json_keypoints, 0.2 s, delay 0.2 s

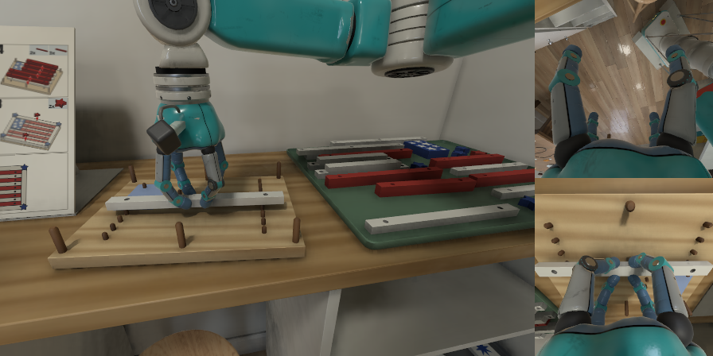R 441 -162 44, 2 0 -100, 98 19 2, 21, tips 0 -17 122, 18 0 122, 0 17 122, -17 0 122. L 333 249 202, 0 0 -100, 0 -100 0, 126, tips 0 73 123, 73 0 123, 0 -73 123, -73 0 123. Base. Head -38 24. Camera 150 -57 202, 72 -56 -41, -62 -79 0
{"right": {"points": [438.5, -161.1, 163.8, 420.6, -165.4, 43.4, 460.7, -157.7, 44.2], "thumb": [0.0, -16.8, 121.9], "index": [17.7, 0.0, 122.2], "middle": [0.0, 17.5, 121.9], "ring": [-17.5, 0.0, 121.9]}, "left": {"points": [332.9, 248.7, 322.5, 332.7, 175.8, 202.4, 332.7, 321.9, 202.5], "thumb": [0.0, 72.7, 123.1], "index": [72.8, 0.0, 123.1], "middle": [0.0, -72.8, 123.1], "ring": [-72.8, 0.0, 123.1]}, "base": [0.0, 0.0, 0.000], "head": [-0.663, 0.420]}

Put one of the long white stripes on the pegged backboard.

{"right": {"points": [441.1, -156.9, 162.4, 431.1, -159.4, 42.1, 456.6, -154.5, 42.7], "thumb": [0.0, 3.5, 109.4], "index": [-13.3, 0.0, 100.2], "middle": [0.0, -12.5, 100.9], "ring": [12.5, 0.0, 100.9]}, "left": {"points": [332.6, 248.5, 322.6, 332.4, 175.5, 202.6, 332.4, 321.6, 202.7]}}
